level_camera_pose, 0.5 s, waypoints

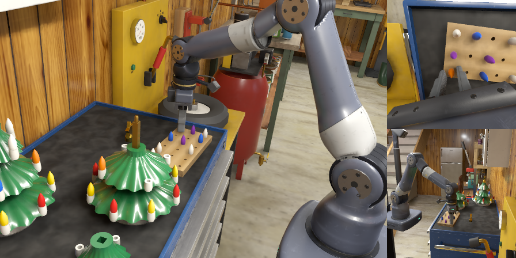R 8 494 969, 0 100 0, 2 0 -100, 24. Base. Camera 529, 4 46 89, 100 -9 0
R502623492500600500502500400024 B500500500

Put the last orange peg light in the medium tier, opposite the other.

R502624492500600500501500400008
